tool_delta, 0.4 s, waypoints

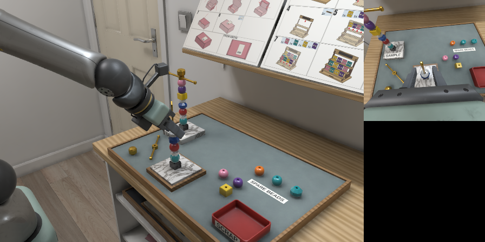R -37 373 706, 51 77 40, 62 0 -79, 40. Camera 525, -2 44 90, 100 4 0

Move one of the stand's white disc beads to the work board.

R504500494500500500461
